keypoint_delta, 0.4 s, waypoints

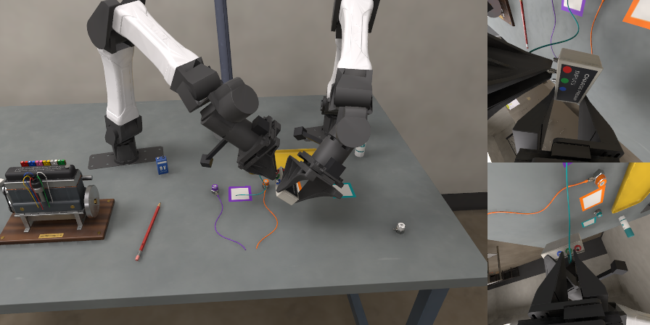R 54 541 695, 78 63 0, 11 -14 98, 17. L 89 563 655, -58 73 -37, 78 63 1, 43. Camera 656, 0 59 80, 100 1 0

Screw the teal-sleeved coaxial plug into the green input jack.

R502502500518477508480524492 L500500500492494500508506500
